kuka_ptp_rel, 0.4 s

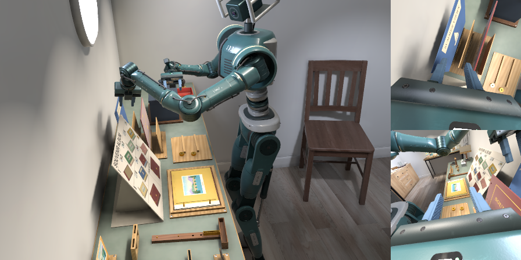R joints 18 45 -24 116 -62 60 -63, 378 -81 276, -1 98 -17, 100 1 0, 60. L joints 67 22 -47 76 73 -87 -43, 593 69 276, 19 -48 -85, -98 -13 -14, 40. Torso joints 495. Base. Camera 402 1633 909, -6 -89 -45, -99 9 -5

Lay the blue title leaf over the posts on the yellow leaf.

R: PTP_REL {A1 0.04, A2 -0.02, A3 -0.04, A4 0.02, A5 -0.05, A6 -0.02, A7 0.06}
L: PTP_REL {A1 5.02, A2 -10.56, A3 -1.45, A4 -22.32, A5 0.57, A6 3.32, A7 -16.25}
